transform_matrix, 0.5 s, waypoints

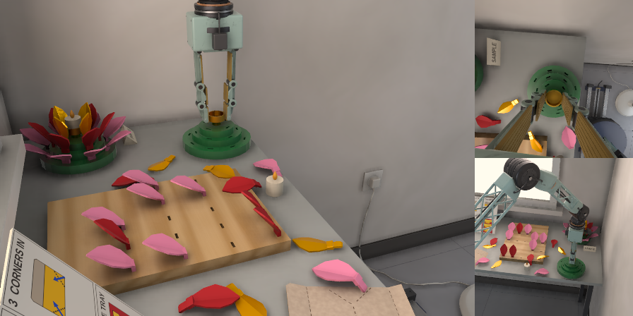R 865 -131 97, 0 0 -100, -82 -58 0, 44. Base. Camera 465 843 506, 29 -84 -46, -94 -33 0
matrix: 0.578 -0.816 0.002 0.865 -0.816 -0.578 -0.003 -0.131 0.003 0.000 -1.000 0.097; gripper: 0.044
base: 0.000 0.000 0.000

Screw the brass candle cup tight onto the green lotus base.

matrix: -0.204 -0.979 -0.001 0.865 -0.979 0.204 -0.004 -0.131 0.004 0.000 -1.000 0.097; gripper: 0.037
